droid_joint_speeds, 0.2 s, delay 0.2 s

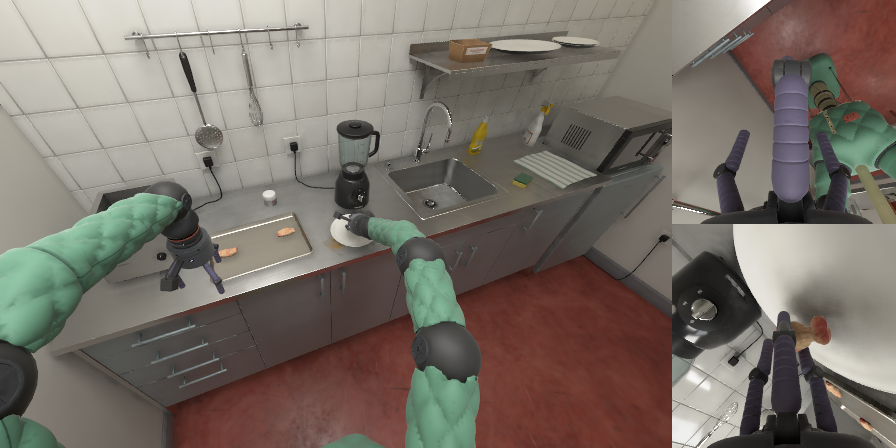R joints 20 48 21 53 64 0 2, 830 -406 44, 79 -8 -60, -60 6 -80, 36. L joints -16 23 7 83 -20 73 23, 548 113 266, 0 0 -100, 0 -100 0, 102. Torso joints 263. Camera 54 -32 830, 68 -27 -68, -36 -93 0

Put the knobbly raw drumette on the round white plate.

[-0.01, -0.06, 0.01, 0.05, 0.00, -0.01, 0.00, 0.47, 0.00, 0.00, 0.00, 0.00, 0.00, 0.00, 0.00, 0.00, 0.000]
